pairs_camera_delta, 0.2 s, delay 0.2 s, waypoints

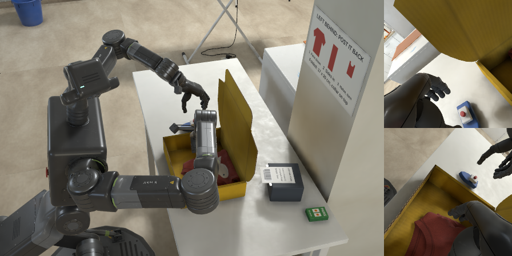R 20 107 1555, 4 90 44, -15 -43 89, 96, tips 15 -12 123, 21 104 125, 4 106 125, -13 107 122, -28 105 102. L 10 -79 1727, 0 75 66, -97 17 -19, 62, tips 15 -8 125, 21 -85 125, 4 -85 125, -13 -85 122, -28 -88 109. Base. Camera 1187, 0 -75 -66

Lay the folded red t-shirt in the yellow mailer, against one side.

R: position x=+5 y=-4 z=-31 rotation rx=+5.4 ry=+10.6 rz=+8.6 thumb thumb_x=+0 thumb_y=+1 thumb_z=+0 index index_x=+0 index_y=+1 index_z=+0 middle middle_x=+0 middle_y=+0 middle_z=+1 ring ring_x=+0 ring_y=-1 ring_z=+0 little little_x=+0 little_y=-1 little_z=+0 | L: position x=-1 y=-1 z=+0 rotation rx=+0.1 ry=+0.7 rz=+0.1 grip=-1 thumb thumb_x=+0 thumb_y=+0 thumb_z=+0 index index_x=+0 index_y=+0 index_z=+0 middle middle_x=+0 middle_y=+0 middle_z=+0 ring ring_x=+0 ring_y=+1 ring_z=+0 little little_x=+0 little_y=+0 little_z=+0 | base forward=+0 left=+0 turn_left=+0.0
